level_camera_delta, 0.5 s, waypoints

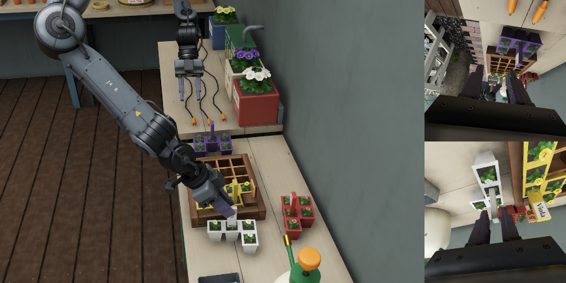R 38 753 712, 58 81 1, -2 0 100, 24. L -75 691 1155, 5 74 -67, 100 0 7, 44. Camera 1669, 0 61 80, 100 0 0

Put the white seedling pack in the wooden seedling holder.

R507510499500500500500 L500500500500500500500
